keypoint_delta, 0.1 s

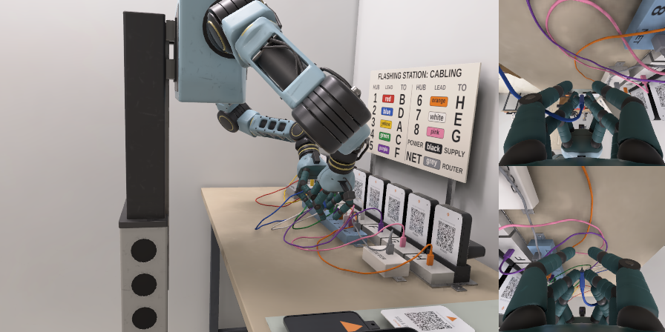R 206 292 1017, -8 90 42, -98 0 -20, 17, tips 19 -17 131, 19 16 131, -19 10 129, -19 -10 129. L 194 281 1073, 13 71 -69, 98 0 19, 26, tips 19 22 131, 19 -21 131, -19 -21 131, -19 21 131. Base. Camera 407, 1 18 98, 100 -3 0

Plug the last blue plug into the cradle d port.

R500500500504500501495500500t500500499i500500500m500491496r500509496 L501506493495500499510500502t500496500i500505500m500504500r500495500 B500500500
